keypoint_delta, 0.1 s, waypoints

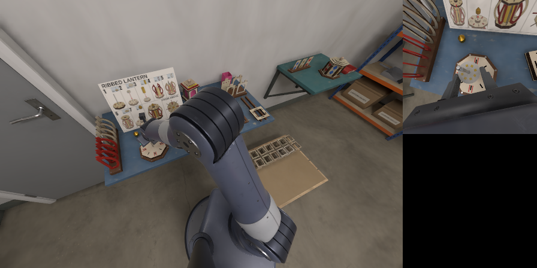R -273 593 369, -41 84 35, 64 0 77, 48. Base. Camera 716, 0 83 56, 100 0 0

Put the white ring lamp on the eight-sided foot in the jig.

R501573499506499507493499493 B500499500
